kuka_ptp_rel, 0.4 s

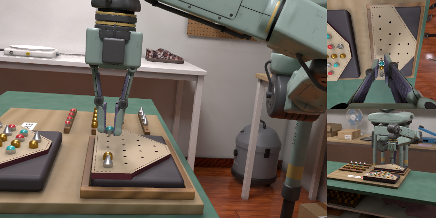R joints -77 107 72 97 70 105 68, 660 212 105, 0 0 -100, -100 4 0, 13. Torso joints 553. Camera 671 789 258, -16 -96 -21, -99 15 9

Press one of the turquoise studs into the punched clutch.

PTP_REL {A1 -0.06, A2 -0.05, A3 0.04, A4 -0.15, A5 0.10, A6 0.01, A7 0.24}
GRIP(0.5)
